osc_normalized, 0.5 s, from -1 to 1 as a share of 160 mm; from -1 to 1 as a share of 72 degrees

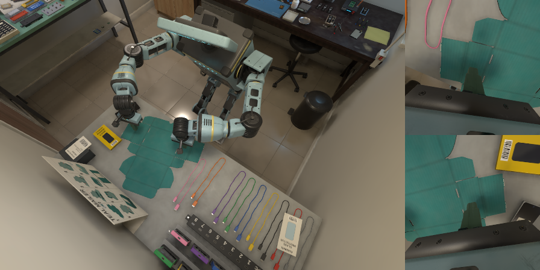R 667 -108 927, 11 5 -99, 32 -95 -2, 0. L 577 174 913, 1 0 -100, 33 -95 0, 0. Base. Camera 840 504 1883, -34 -27 -90, -61 79 -1

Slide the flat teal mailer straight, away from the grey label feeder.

[0.007, 0.000, -0.101, 0.000, 0.000, 0.000, 0.99, 0.001, 0.003, -0.010, 0.000, 0.000, 0.000, 1.00, 0.000, 0.000, 0.000]
